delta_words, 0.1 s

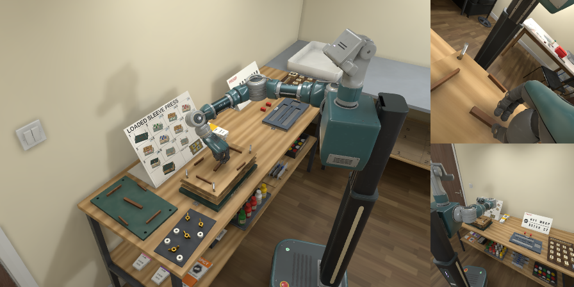R 19 941 1096, 2 100 0, 89 -2 -45, 10, tips 16 34 123, 23 60 125, 6 59 124, -10 43 56, -22 41 51. Base. Camera 1062, 0 61 79, 100 0 0

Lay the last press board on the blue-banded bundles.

R right 23 up 19 away 27 tipnear 1 open 14t499491500i500509500m500509500r500498503l500499502 B500500500
